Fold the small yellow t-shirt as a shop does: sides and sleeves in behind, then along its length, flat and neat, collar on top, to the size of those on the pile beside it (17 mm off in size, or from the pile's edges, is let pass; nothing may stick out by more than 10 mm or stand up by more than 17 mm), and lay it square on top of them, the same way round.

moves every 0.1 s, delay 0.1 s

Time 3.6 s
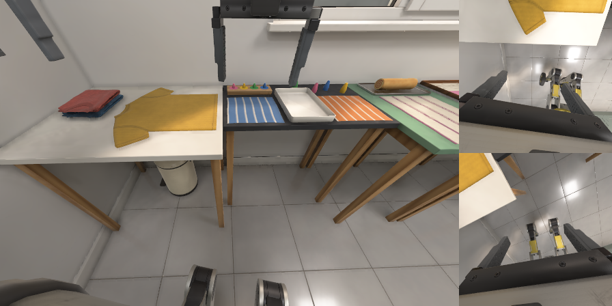C544 R512525321500600500599500484110e569483279 L416517323500600500599500484110e396477256

hold
R506501499
R516502497
R529504495
R539506493
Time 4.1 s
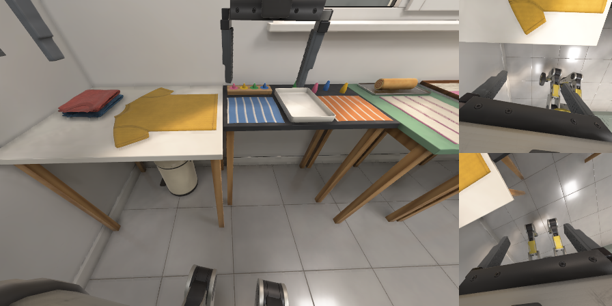C544 R518526320500600500599500484110e576483278 L416517323500600500599500484110e396477256

R545507493e539505485
R547507492e539506482
R547506492e538508481
R547507492e536510481
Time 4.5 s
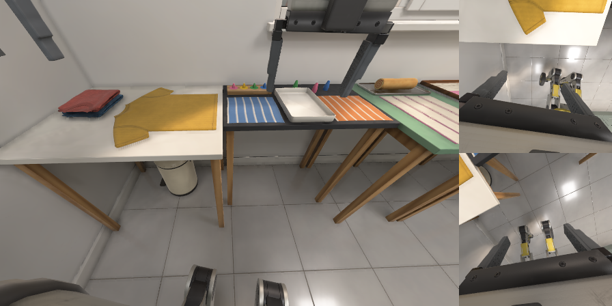C544 R538529316500600500599500484110e593486271 L416517323500600500599500484110e396477256

R547507492e534512480
R547507492e532513479
R541506493e526512481
R531505494e518510485
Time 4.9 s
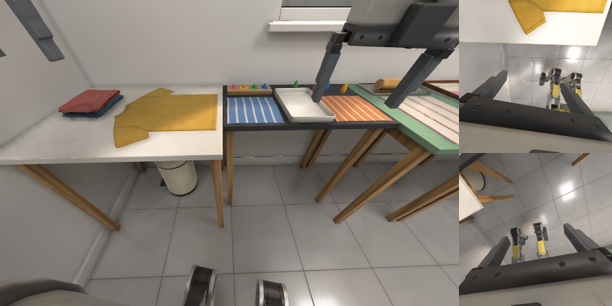C544 R557532313500600500599500484110e606492262 L416517323500600500599500484110e396477256

R518503497e510506491
R508501499
hold
hold
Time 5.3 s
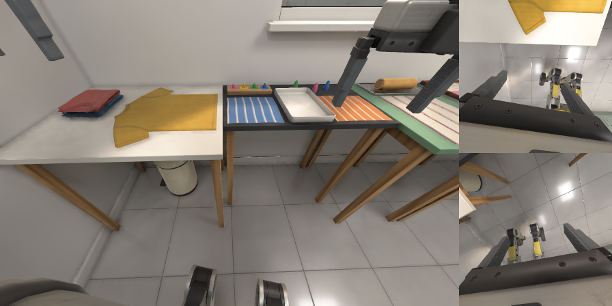C544 R562533312500600500599500484110e609493259 L416517323500600500599500484110e396477256

hold
R499497500 L500498500
R499491500e499491500 L500491500e500491500
R500482500e500482500 L500483500e500482500
R500476500e500477500 L500476500e500477500
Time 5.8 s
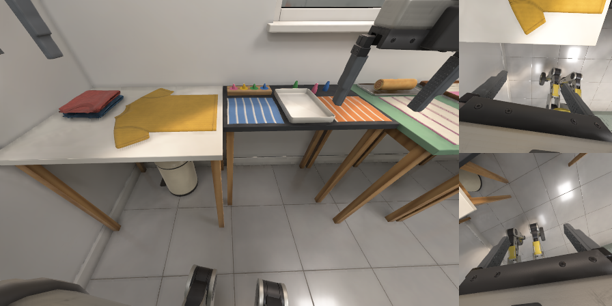C544 R562532312500600500599500484110e609493260 L416516323500600500599500484110e396477256

R500473500e499477500 L500473500e501477500
R500475500e499478500 L500475500e501478500
R500479500e500479500 L500479500e500479500
R500480500e500479500 L500480500e500479500
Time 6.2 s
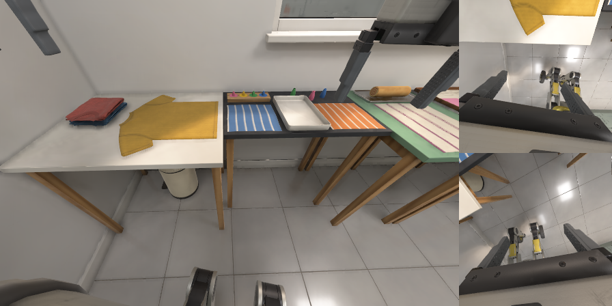C544 R562531312500600500599500484110e609493260 L416515323500600500599500484110e397477256

R500482500e501480500 L500482500e499480500
R500488500e502483500 L500488500e498483499
hold
R500500500
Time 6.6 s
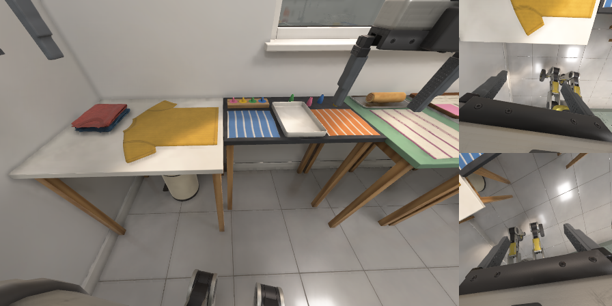C544 R562533312500600500599500484110e609493260 L416517323500600500599500484110e396477256

hold
hold
hold
hold
L499499500
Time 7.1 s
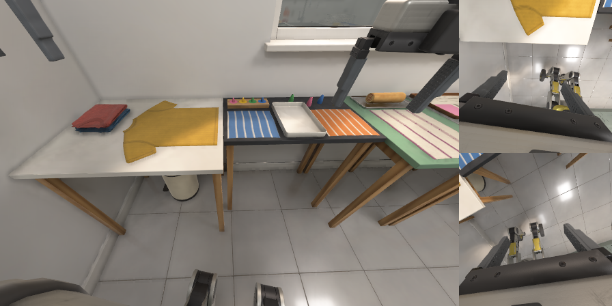C544 R562533312500600500599500484110e609493260 L416517323500600500599500484110e396477256

L496499498501499500500
L493500497501498499500
L490501496501497499500
L487501495501496499500
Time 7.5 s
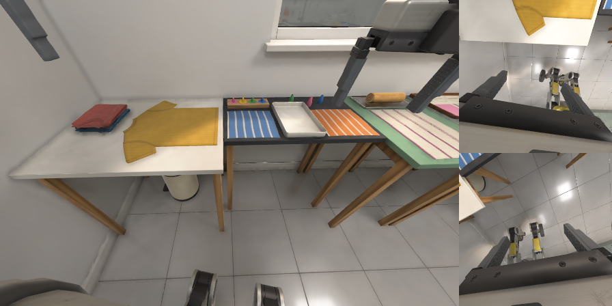C544 R562533312500600500599500484110e609493260 L413517322501600501599499486110e394479254

L484502494502495498500
L482503493503495497500
L481505492503495497500
L480506492502495497500
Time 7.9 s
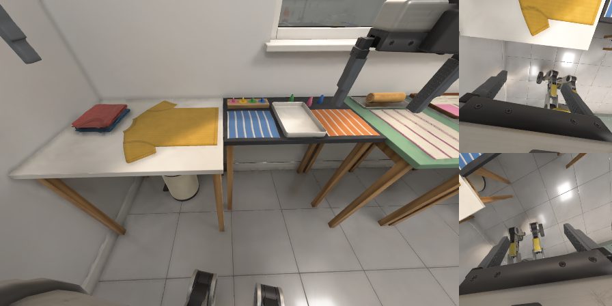C544 R562533312500600500599500484110e609493260 L406518319504600505600496493110e389484249

L480508492502494497500e483520489
L481511493503494496500e482524490
L483514493503495496500e483527491
L485516495502495496500e484529493
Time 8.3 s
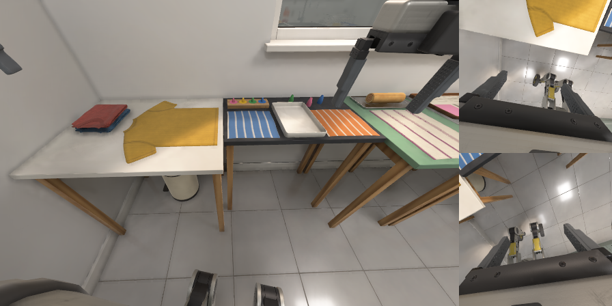C544 R562533312500600500599500484110e609493260 L397523316510599510600490501110e381494244

L488517497502496495500e485530496
L492519499502497495500e486532498
L496519502503498495500e487534502
L501519506503499496500e489534507
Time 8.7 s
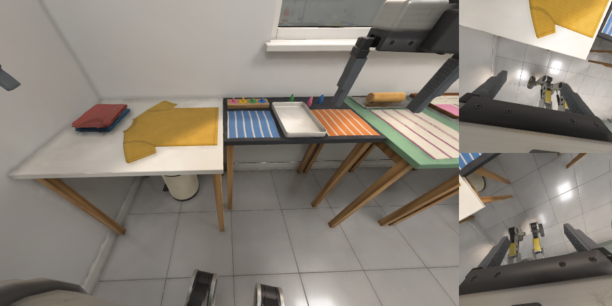C544 R562533312500600500599500484110e609493260 L394531316516598514598483506110e375508243

L506519509503501496500e492533513
L512517513503502497500e494533517
L517510519505501496500e497531524
L525501527507499492500e500529530
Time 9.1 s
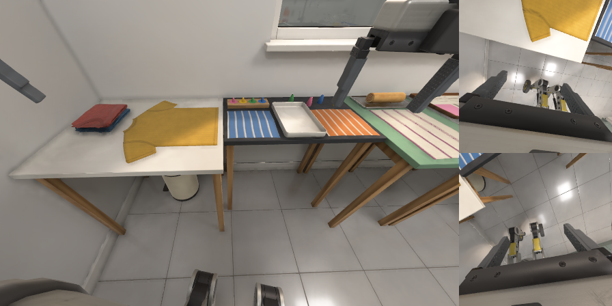C544 R562533312500600500599500484110e609493260 L398537322522595520597477503110e373522250

L534493532508498488500e504527536
Re500499500 L543487534507499485500e509522541
Re500500500 L551481533506500485500e513514544
L556475531505502488500e517506546
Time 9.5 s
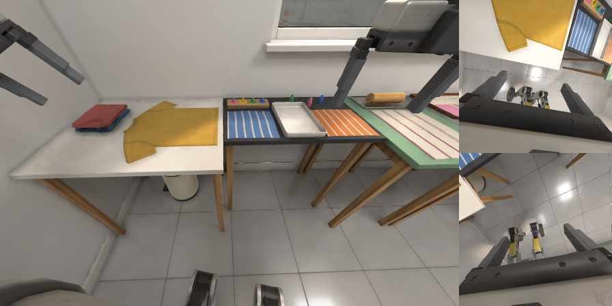C544 R562533312500600500599500484110e609493260 L416532336540587529591458501110e376531268

Re500498500 L560470525504503490500e521497546
Re499499500 L566471517502506492500e524490543
L572481506499510496500e526486538
L573494496495513500500e528481535
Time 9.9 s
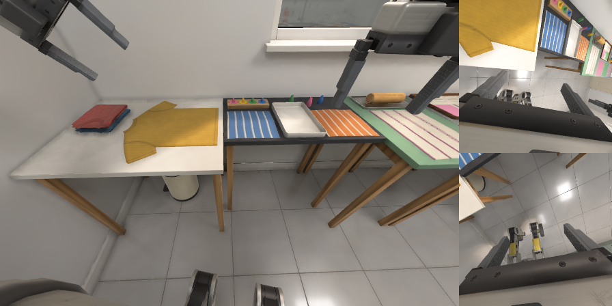C544 R562533312500600500599500484110e609493259 L444522343551581527585449492110e386528287

L569501488493514503500e527477528
L562503483493513506500e527476524
L556504480494511508500e527474520
L550506479494509509500e527472516
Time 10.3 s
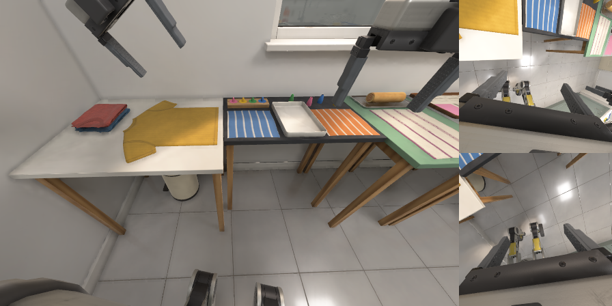C544 R562533312500600500599500484110e609493259 L471523337547588509587455481110e398517298

L542508479495507511500e527469511
L535508480496505511500e526469507
L529509481497503512500e525471504
L523509483497502512500e524472502
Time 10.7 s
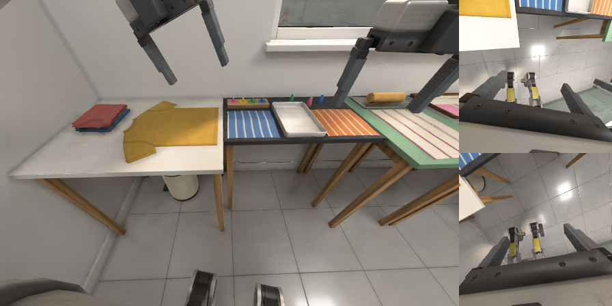C544 R562533312500600500599500484110e609493259 L487526328532595500592469477110e410504302

L518509485498501512500e522473499
L513509488499499511500e520475497
L509509490500498510500e518478495
L507507492500498509500e517480494
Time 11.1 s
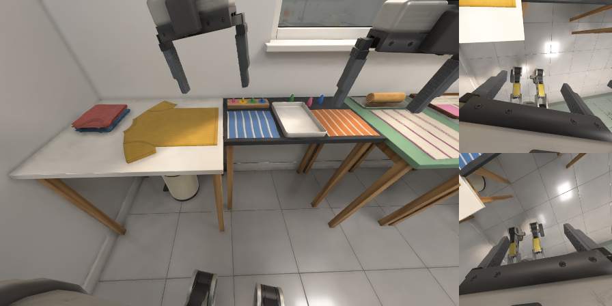C544 R562533312500600500599500484110e609493259 L494530323515599498596484478110e419493301

L505506493501498509500e515482494
L503505495501497508500e513484494
L501505496501497506500e510487494
L500504498501498505500e508490495
